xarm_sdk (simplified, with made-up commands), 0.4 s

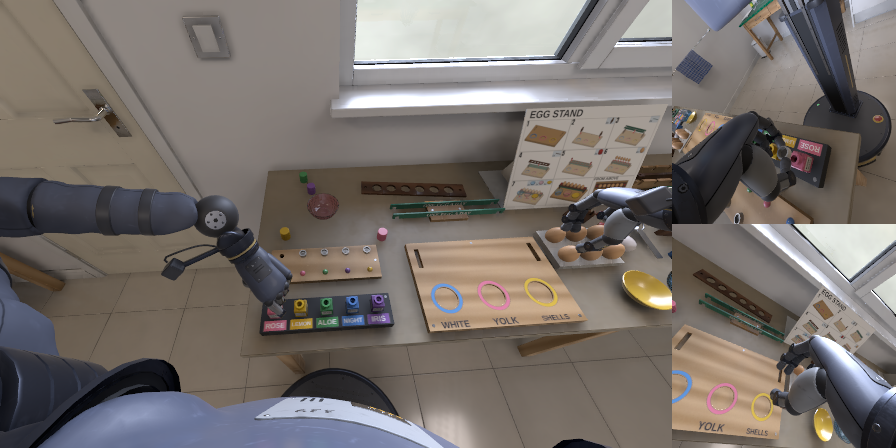R 439 -380 1033, 0 0 -100, 100 0 0, 29, tips 15 25 124, 23 69 125, 6 69 125, -10 40 66, -22 39 59. L 288 178 873, 0 0 -100, 54 84 0, 6, tips 18 -32 106, 19 -61 108, 6 -45 63, -10 -42 56, -22 -42 51. Base. Head 9 53. Camera 124 12 1398, 60 9 -79, 15 -99 0
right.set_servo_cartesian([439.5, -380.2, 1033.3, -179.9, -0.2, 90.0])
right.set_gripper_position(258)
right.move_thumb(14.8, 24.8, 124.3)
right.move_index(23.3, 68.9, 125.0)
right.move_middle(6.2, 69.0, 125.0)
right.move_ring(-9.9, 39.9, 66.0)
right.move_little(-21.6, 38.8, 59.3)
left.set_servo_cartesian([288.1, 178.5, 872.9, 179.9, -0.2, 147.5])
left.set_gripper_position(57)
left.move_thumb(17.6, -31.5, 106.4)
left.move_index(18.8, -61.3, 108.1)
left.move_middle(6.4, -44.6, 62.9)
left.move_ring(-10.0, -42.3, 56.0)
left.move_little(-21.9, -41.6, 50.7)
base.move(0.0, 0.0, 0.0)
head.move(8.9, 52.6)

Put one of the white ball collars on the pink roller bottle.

right.set_servo_cartesian([439.3, -380.4, 1033.5, -179.9, -0.2, 90.0])
right.move_thumb(14.6, 24.8, 124.3)
right.move_index(23.4, 68.7, 124.9)
right.move_middle(6.2, 69.1, 124.9)
right.move_ring(-9.9, 40.0, 65.6)
right.move_little(-21.5, 38.8, 59.3)
left.set_servo_cartesian([289.9, 177.3, 853.8, 181.5, -2.1, 147.5])
left.set_gripper_position(0)
left.move_thumb(18.3, -37.7, 103.7)
left.move_index(19.9, -53.2, 104.1)
left.move_ring(-10.1, -42.4, 55.9)
left.move_little(-21.3, -41.2, 51.0)
base.move(-0.1, 0.0, 0.0)
